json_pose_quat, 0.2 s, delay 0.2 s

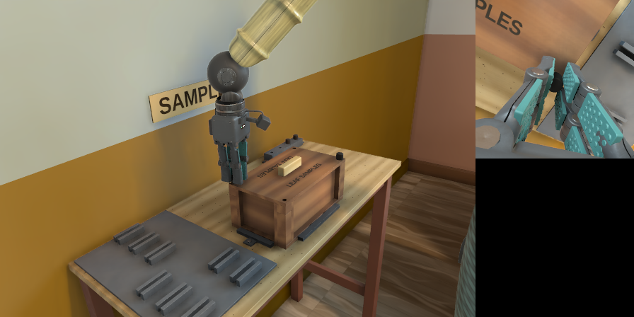R 671 4 137, 1 0 -100, -29 96 0, 13. Camera 125 539 507, 65 -65 -40, -73 -68 -6
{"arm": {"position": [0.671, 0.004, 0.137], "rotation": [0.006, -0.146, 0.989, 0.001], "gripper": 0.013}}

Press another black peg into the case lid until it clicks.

{"arm": {"position": [0.670, 0.004, 0.128], "rotation": [0.002, -0.144, 0.990, 0.001], "gripper": 0.007}}
